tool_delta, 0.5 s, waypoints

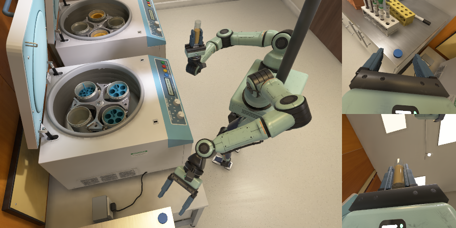R 120 664 932, 0 -100 0, 97 0 25, 27. L 3 839 217, -53 53 -66, -78 -1 63, 81. Camera 1822, 0 82 58, 100 0 0

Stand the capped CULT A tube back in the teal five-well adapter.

R500500500500500500494 L488501553500501501471
